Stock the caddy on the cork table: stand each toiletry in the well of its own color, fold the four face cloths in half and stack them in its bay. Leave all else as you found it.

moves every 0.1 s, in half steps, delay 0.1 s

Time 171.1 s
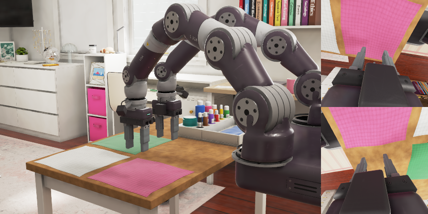C511 R499595584501600500420500559050e549499561 L475597551500600501580500441050e511500507

B501519500
B501511500
hold
hold
hold
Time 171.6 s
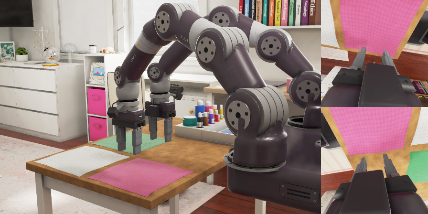C511 R495595581501600500420500559050e546499557 L472597548500600501580500441050e507500503

hold
hold
R500504497 L500504497
R500508497 L500508497
R498514496 L498516496
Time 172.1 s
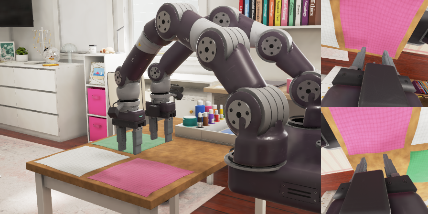C511 R495596581501600500420500559050e546500557 L472598548500600500580500441050e507500503

R496522495 L495522494
R494530491 L493530493
R493534490 L490536493
R491540489500502500500 L489542492500502500500
R488542489 L488544489
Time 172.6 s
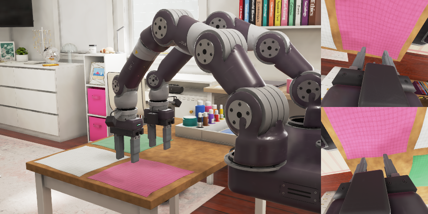C511 R494602579501600500420501560050e543503557 L470605546500600500580500440050e505504504

R491540489 L488540489
R493532493 L490534493
R497530493 L495530494
R499528494 L498526496
R500526497 L500526497
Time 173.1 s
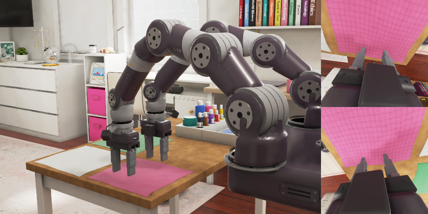C511 R491612577501600500420501560050e539511557 L467614544501600500580500440050e501510506

R498526499 L500526497
R501522498 L500522500
R501516498 L501516498
R501510498 L503512500
R501508498 L501508498
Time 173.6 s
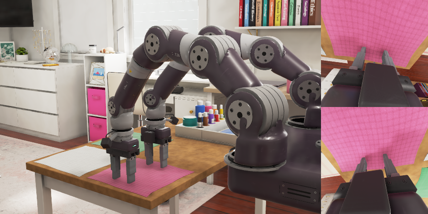C511 R491617577501600500420501560050e537513558 L467619544501600500580500440050e500513507

R503508500 L500508500
R503508500 L500506500
R501508498 L503506500
R500506500 L503506500
hold
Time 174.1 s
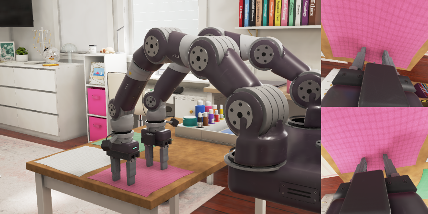C511 R491618577501600500420500560050e537515558 L467621544500600500580500440050e499515507

hold
R501504498500500500494 L501504498500500500492
hold
L500504500
hold
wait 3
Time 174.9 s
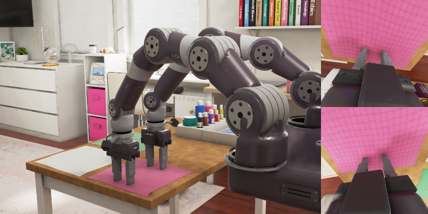C511 R491618577500600500420500560044e537515558 L467621544501600500580500440042e499515507

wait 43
R501504498500500500492 L500504500500500500494
hold
hold
hold
R504504498498500499494 L500504500502500501494
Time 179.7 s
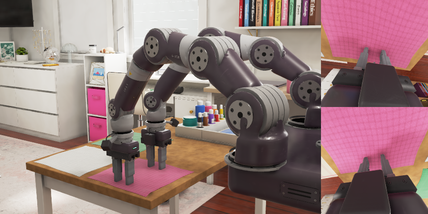C511 R491618577500600501420500560036e537515558 L467621544501600500580499440037e499515507

hold
hold
R503504500500500500500
R503504500500500500494 L501504498500500500493
hold
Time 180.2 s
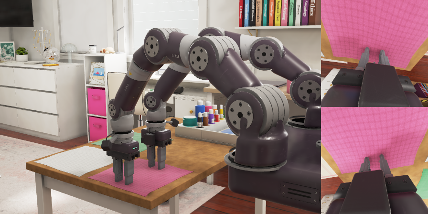C511 R491618577500600500420500560025e537515558 L467621544500600500580500440024e499515507

L500504500
hold
R501504498500500500493 L500504500502500501494
hold
hold
hold
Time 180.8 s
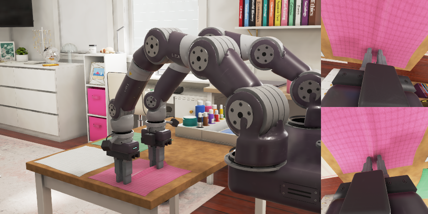C511 R491618577500600500420500560018e537515558 L467621544500600500580500440019e499515507

R503504500498500499494 L500504500500500500494
hold
hold
hold
R503504500500500500494 L501504498500502500494
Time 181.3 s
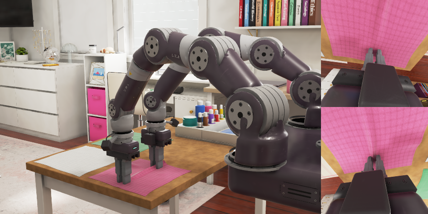C511 R491618577500600500420500560013e537515558 L467621544500600500580500440013e499515507

R503504500500500500494 L501504498500502500494
R503504500500500500495 L501504498500500500495
hold
hold
hold
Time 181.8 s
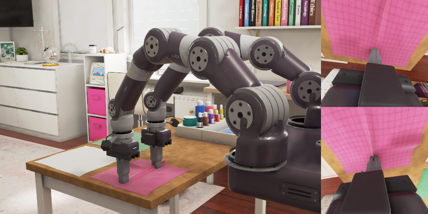C511 R491618577500600500420500560002e537515558 L467621544501600500580500440000e499515507

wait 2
L500500500
L500496500
L501492498
L503490500500500500540
L503490500500500500540
L500492500500500500540
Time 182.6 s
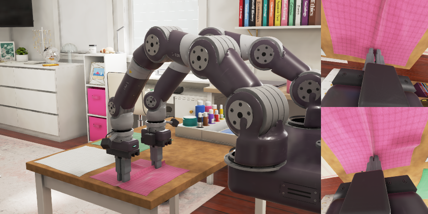C511 R491618577500600500420500560002e537515558 L467619544501600500580500440025e500514507

L501496498500500500523
hold
hold
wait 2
L500504500
L500506500
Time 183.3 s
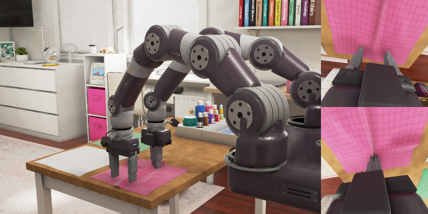C511 R491618577500600500420500560002e537515558 L467618544501600500580499440062e500513506

L500508500
L500508500
L500508500
L500508500
L500508500
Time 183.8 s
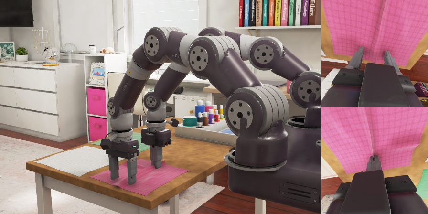C511 R491618577500600500420500560002e537515558 L466620544501600500580499440062e499514507

L500508500
L502506501
L503506500
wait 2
L501506498502500501492
hold
